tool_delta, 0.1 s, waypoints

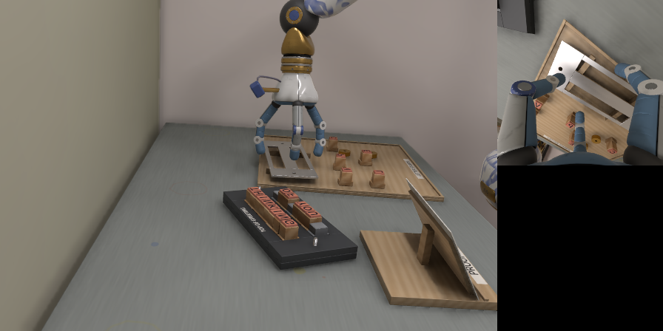R 103 295 977, 2 98 -19, -5 19 98, 94, tips 0 -34 147, 56 33 146, -57 32 146. Base. Camera 347, 2 32 95, 100 -6 0

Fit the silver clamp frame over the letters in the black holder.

R500503517500501499499t500499500i500500500m500500500 B500500500
